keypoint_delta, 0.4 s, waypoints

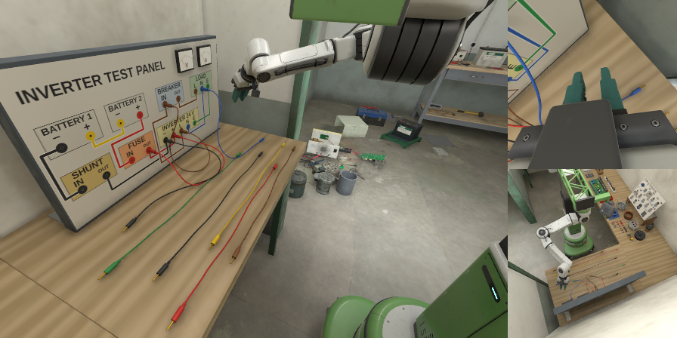R -51 306 953, -33 82 48, 83 0 56, 24. Base. Camera 518, 3 57 82, 100 -5 0

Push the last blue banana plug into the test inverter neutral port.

R530575494550501542564501505 B500500500
